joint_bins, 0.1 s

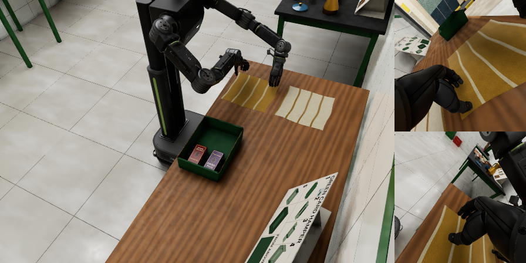R joints 60 20 -94 107 52 -49 11, 360 96 871, 0 0 -100, 16 99 0, 43, tips 13 12 104, 17 68 105, 3 68 105, -11 68 102, -23 69 92. L joints 47 27 -54 62 86 -68 -71, 554 126 831, 0 -1 -100, -5 100 -1, 43, tips 13 -11 105, 18 -67 106, 4 -67 105, -11 -68 102, -23 -69 92. Torso joints 781. Base. Camera 902 -1317 2075, -35 56 -75, 89 46 -7

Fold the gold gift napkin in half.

125 122 126 119 129 131 124 139 128 128 128 128 128 128 128 128 128 128 128 128 128 128 128 128 127 128 126 128 129 127 138 128 128 128 128 128 128 128 128 128 128 128 128 128 128 128 128 128 128 128
